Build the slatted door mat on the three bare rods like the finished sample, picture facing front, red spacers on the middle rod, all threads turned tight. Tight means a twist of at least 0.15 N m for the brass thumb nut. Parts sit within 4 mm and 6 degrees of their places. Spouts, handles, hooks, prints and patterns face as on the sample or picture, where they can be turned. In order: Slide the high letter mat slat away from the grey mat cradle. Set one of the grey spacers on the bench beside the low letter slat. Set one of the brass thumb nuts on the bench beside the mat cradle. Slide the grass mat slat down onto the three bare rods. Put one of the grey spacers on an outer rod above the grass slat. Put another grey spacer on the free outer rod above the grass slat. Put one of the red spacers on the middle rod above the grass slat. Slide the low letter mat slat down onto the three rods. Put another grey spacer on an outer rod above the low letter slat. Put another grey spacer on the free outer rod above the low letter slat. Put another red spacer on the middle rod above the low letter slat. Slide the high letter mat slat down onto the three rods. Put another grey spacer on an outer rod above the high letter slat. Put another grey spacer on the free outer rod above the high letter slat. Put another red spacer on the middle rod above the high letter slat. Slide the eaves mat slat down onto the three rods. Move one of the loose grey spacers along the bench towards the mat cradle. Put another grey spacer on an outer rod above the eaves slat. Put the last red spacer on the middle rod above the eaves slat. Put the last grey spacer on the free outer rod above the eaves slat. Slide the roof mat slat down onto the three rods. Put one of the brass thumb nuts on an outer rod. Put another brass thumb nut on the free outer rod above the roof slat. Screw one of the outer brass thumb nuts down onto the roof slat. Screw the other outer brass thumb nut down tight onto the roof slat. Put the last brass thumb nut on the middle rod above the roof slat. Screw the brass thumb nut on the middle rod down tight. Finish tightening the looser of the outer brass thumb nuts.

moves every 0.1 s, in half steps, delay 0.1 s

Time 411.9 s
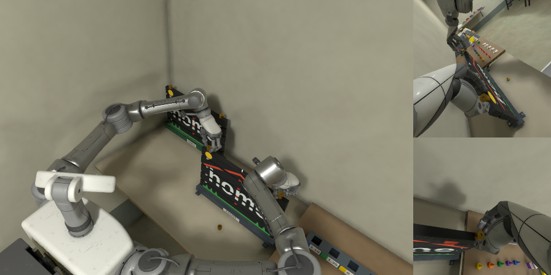C543 R582735426500600499582501558027t515529634i525572636m507572635r490543571e560685321 L512735490498600501419498558024t515470634i526430635m507430634r489453560e408695493

R498498498502388500500 L495498497500388498500m500498501r500501505
R500498498502392500500 L498500498499392496500r500501506
R500498500502408502500 L498500500499394496500t500501501r500501506
R498496502502432502500e503498514 L498500498502390498500r500501505
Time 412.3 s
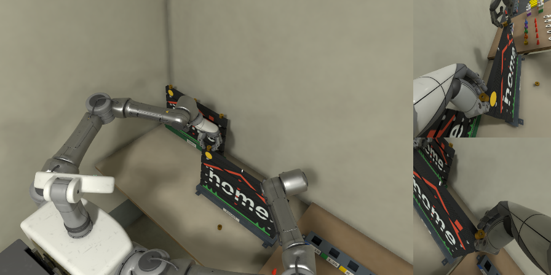C543 R582735426501600499520501598027t515529634i525572636m507572635r490543571e559685315 L512735489499600499401499484026t515470634i526428635m507429635r489455567e398686494

R497498503502458502500 L496498499502388498500r500502504
L498498498502386498500m500499500e561474472
Rt500503500i500496500m500497500 L498498498502384500500
R498496498500500500500t501505500i500494500m500495500 L498496500502384502500e595476449
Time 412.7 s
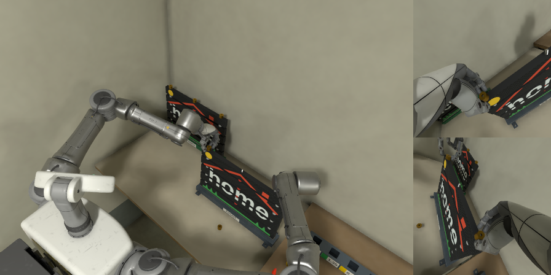C543 R582735427500600500502500600026t515529634i525571636m507572635r490543571e559685316 L512735490500600498444499417027t515471635i526428635m507428635r489457571e408680489

Rm500495500 L498498498502398502500
Rt500501500i500496500m500495500 L496498499502428502500
Rt500507498i500497499m500498499 L494498499502456502500
Rt502518494i499492497m500494496r500500497 L494498501502480502500
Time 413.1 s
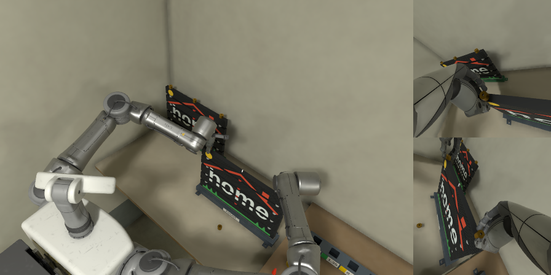C543 R582735426500600500502500600016t516533634i525565635m506566635r490543571e559685316 L512735490501600499498499400027t515471635i526428635m507428635r489457571e421678481

Rt503528489i498488495m500490494 Lt501496500i500502501m500503501
Rt503527489r500500497 Lt501494500i500504501m500504501
Rt503528488i498487495m499489495r500500497 Lt501494500i500505500m500505500
Rt503528489r500500497 Lt500499499i499502499m500501499
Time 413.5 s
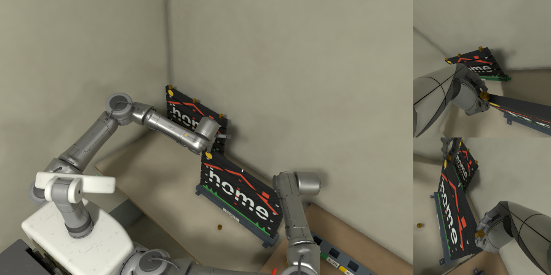C543 R582735426500600500502500600013t516535633i525564635m506565634r490543566e559685316 L512735490500600500499500400018t516466635i526431636m507432636r489457571e422678481

Rt502527489r500500497 Lt500493498i499505498m500503498r500500499
Rt502526490i498488496m500490496r500501497 Lt501485495i498509497m500507497r500500497
Rt502524491i498489496m500492496r500501497 Lt502476491i498514496m499512495r500500497
Rt501522492i498490497m500492497 Lt502476490i498515495m499512495r500500497
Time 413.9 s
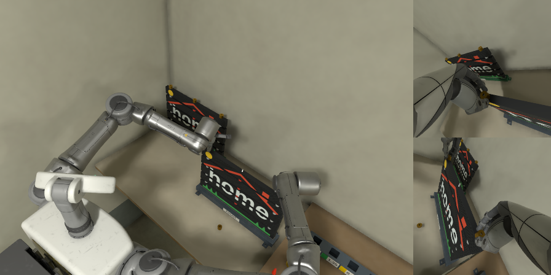C543 R582735426500600500502500600013t516535633i525564635m506565634r490544563e559685316 L512735490500600500499500400011t517461633i526431635m506436634r489457568e422678481

Rt501521493i498491497m500493497r499501498 Lt502480492i498514496m500510496r500500497
Rt501519493 Lt501481493m500506498r500500497
Rt501518493i499492496m500494497r500501499 Lt501483494m500504499r500499497
Rt501518494i499492497r500502499 L498496498t501480493i497516495m500506498r500499497
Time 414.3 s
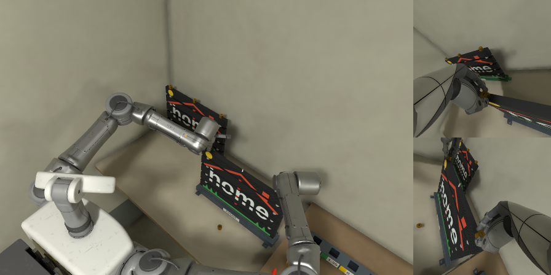C543 R582735426500600500502500600014t516535633i525564635m507565634r489545561e559685316 L512735490500600500499500400011t517461633i527432636m506437634r489456565e422678481

Rt501519494 Lt501485495i497513496m500504499r500499497
R496496499500506500500t502528489i498487495m499489495 L498496498500508500500t501480492i497516495m500506497r500499497
R496496499500522500500t502531486i498485494m499487494 L498496498500522500500t502474489i496519493m500509496
R494496499500534500500t503533486i498483494m499485494 L497498497500534500500t503470486i496521492m500511495r500499499
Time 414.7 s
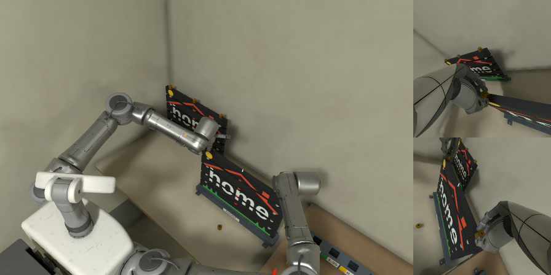C543 R582735426500600500508500600013t516536633i525564634m506565634r489547560e559685316 L512735490500600500492500400010t517461633i526431636m506437634r489455561e421678482

R494496499502538500500t502530487i498485494m500486494 L499496496500538498500t503469485i496522491r500498499e475502516
R496496499502538500500t502530487m500485493 L499496496500540498500t503469485i497523491m500512494
R498496498500538500500t503532485i497486494m499484492 L501496494500540500500t503469485
R496496499500532500500t503532485 L501496494500532500500t503469485
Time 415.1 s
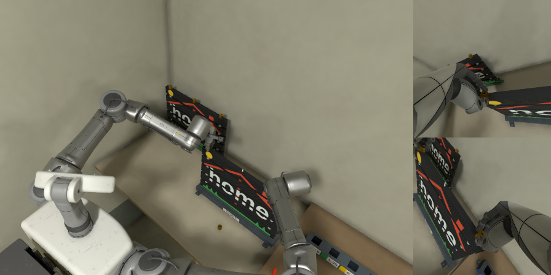C543 R582735426500600500537500593011t516536633i527562634m506565634r489547560e559685314 L511735490499600501463500407009t517460633i527432636m506438634r489453560e414678485

R496496501500518498500t503532486 L501496494500518498500t502469485i495523491
Rt502532486i496487495 Lt502470486
Rt502531486m501485493 Lt502470486m500512495
Rt502532486 Lt502470486i496524491
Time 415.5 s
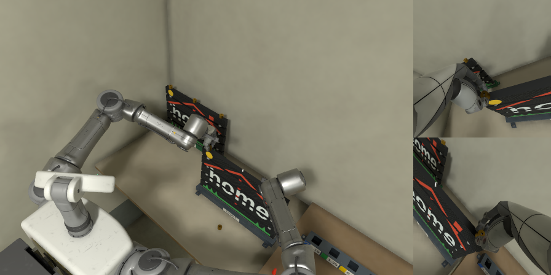C543 R582735426501600500542500591010t516537633i526563635m505564634r489547560e559685314 L511735490500600501459501409009t517460633i526431636m506438634r489453560e412679486

R496496499502508500500t502531486i497485494 L503496493498508500500t502470486
R496496499500522500500t502531486 L502498491498524500500t502470486
R496496499500534502500t502531486 L504498491498536498500t502469486
R496496501500538502500t502531486 L504498491500540498500t502469485
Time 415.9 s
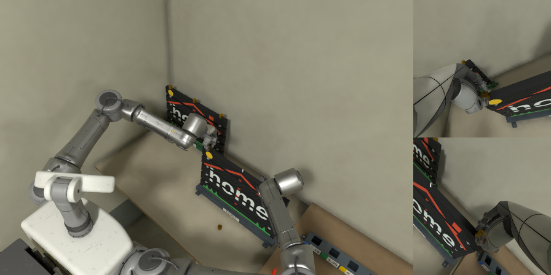C543 R582735426500600500554500584011t516537633i527562635m506565635r489547560e559685315 L511735490499600500447500415009t517460633i528432636m506438634r489453560e409680488

R498496500500538500500t502531486 L506498488500540498500t502469485
R498496498500538500500t502531486e504496528 L505498487498540498500t502469485m500511495e482508510
R498496498500532500500t502531486 L507496486498534498500t502469485
R498496498500518500500t502531486 Lt502469485m500510495
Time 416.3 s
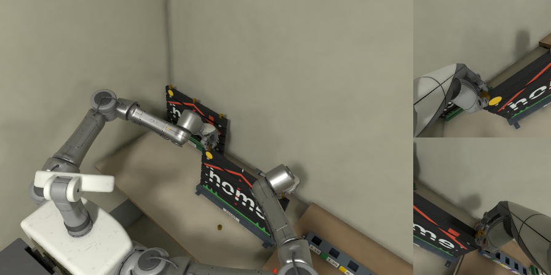C543 R582735426501600500573500568011t516537633i527562635m506565635r489547560e560684318 L511735491500600501427500431009t517461633i527433636m506438634r489453560e404681490

Rt502531486m499484492 L507496484500508498500t502468485
Rt502531486 L507498484t502468485
Rt502531486 Lt502468485
R500496498500504502500t502531486 L507498486498506500500t504468485i495520493m500513493
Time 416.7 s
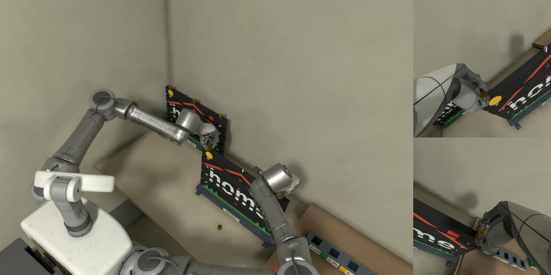C543 R582735426501600500575500566010t516537633i527562634m506565635r489547560e560684318 L511735490500600501426501433009t517461633i527433636m506439634r489453560e404681491

R500496498500518502500t502531486 L507498486498518500500t504468484
R500498498500530500500t502531486 L507498486498532500500t504468485i496520492
R500498498500538500500t502531486 L505500487498540498500t504468485m500512493
R500496498500540500500t501531486 L507500486498542498500t504468485
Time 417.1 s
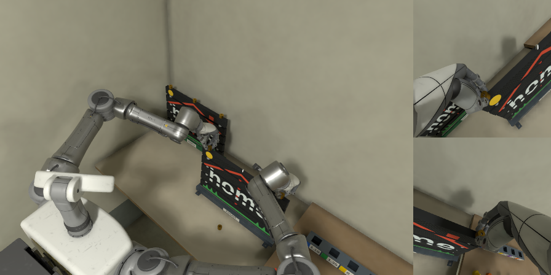C543 R582735426500600500585500552010t516537633i527562634m505565635r489547560e560685322 L511735490500600501415500447009t517461633i527433636m506439634r489453560e401682492

R501496496500540500500t501531486 L507500484498540500500t504468484
R503496495500538500500t501531486 L507498484500538500500t504467485m500511494
R503496495500524500500t501531486 L507498484500526498500t504467484i496519493
Rt501531486 Lt504467484
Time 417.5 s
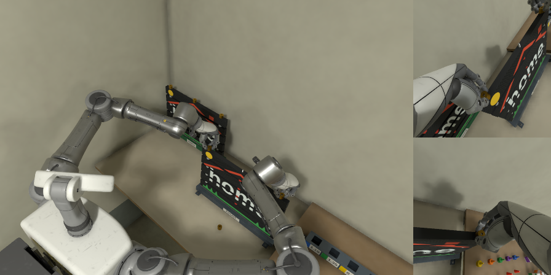C543 R582735426500600500595500531010t516537633i527562634m505565635r489547560e561685327 L512735490500600501405500468009t517461633i527433636m505440633r489453560e399684493

Rt501531486 Lt504467484
Rt501531486 Lt504467484
Rt500524491i497490496m500487494 Lt502475489i497515495m500508496
R500496498t500508498i499496499m500496499 L505500487t501491498i499505499m500503499
R500498500t500499500i500501500m500501500 L504500489498504500500t500501500i500499500m500499500
R500498500500502500500
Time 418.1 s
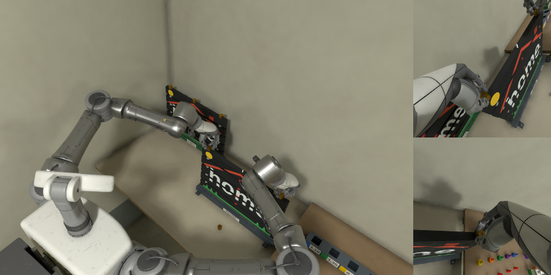C543 R582735426500600500595500530013t516535634i527562635m505565635r489547560e561685327 L512735490500600500405500470011t516464634i526433636m505440634r489453560e398685493

R500498498t500501499i500502500m500501500 Lt500499499i500499500m501498500
Rt500501499m500501500 Lt500499499i500499500
Rt500499499i500503500m500503500 Lt500501499i500497500m500495500
Rt499496500i500507500m500507500r500499503 Lt499506500i500494500m501489501r500502503
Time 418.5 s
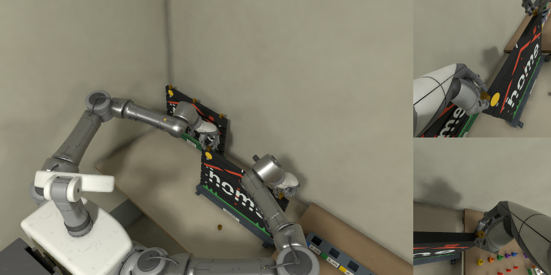C543 R582735426500600500596500530016t516533634i527564635m505567635r489547560e561685328 L512735490500600500405500470014t516465634i526431636m505440633r489453560e398685493

Rt499495500i500508500m501506500r500497506 L502496489t499507500m501487502r500503507
Rt499497501i499506501r500497507 Li499498499m502489501r500503507e502494498
Rr500498507 Lt500502501i499501500m501497501r500501506
R495498503 Lt500499501r500500504
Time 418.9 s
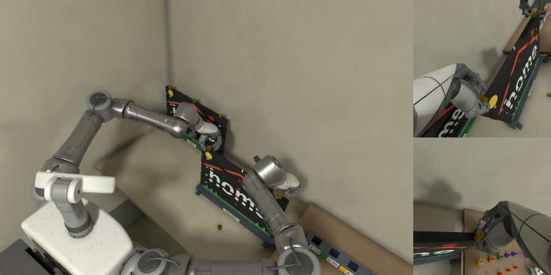C543 R582735426500600500596500529028t515528634i526572635m506573635r489544568e561685328 L513735489500600500404500471031t515473634i526427635m507424635r489456568e399683493

Rr500500503 Lt500499500m500503500r500500503
R496498501 Lt500499500
Lr500500501
hold
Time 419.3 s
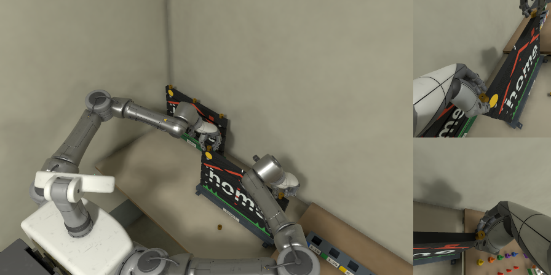C543 R582735427500600500596500529028t515528634i526572635m506573635r489544571e561685328 L512735489500600500404500471028t515472634i525427636m507427635r489456571e399683493

Lr500500501
R496496499500492500500 L496498499500492500500
R496496499500478500500 L496498499500478500500
R498498498500454500500 L496498499500452500500
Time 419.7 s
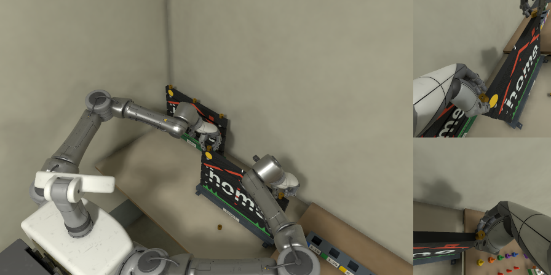C543 R582735427500600499594500533028t515528634i526572635m506573635r489544571e561685326 L512735489500600500406500467028t515471634i525427636m507427635r489456571e399683493

R498498498500424500500e491496453 L498498498500424500500
R498496498502404500500 L498498498500404500500
R498496498502398502500 L497498497502398500500
R498496498502410502500 L498498498502410502500e577480460
